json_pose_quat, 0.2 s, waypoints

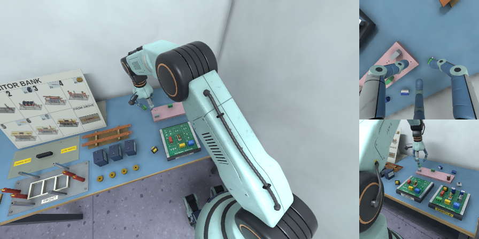R 564 219 870, -1 -3 -100, 94 35 -2, 50, tips 0 -33 147, 28 17 146, -28 17 146. Base. Camera 41 191 1489, 52 -15 -84, -28 -96 0
{"arm": {"position": [0.564, 0.219, 0.870], "rotation": [0.006, 0.568, 0.823, -0.015], "gripper": 0.050, "thumb": [0.000, -0.033, 0.147], "index": [0.028, 0.017, 0.146], "middle": [-0.028, 0.017, 0.146]}, "base": [0.000, 0.000, 0.000]}

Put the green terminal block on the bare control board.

{"arm": {"position": [0.595, 0.227, 0.849], "rotation": [0.003, 0.696, 0.718, -0.002], "index": [0.029, 0.017, 0.146]}}
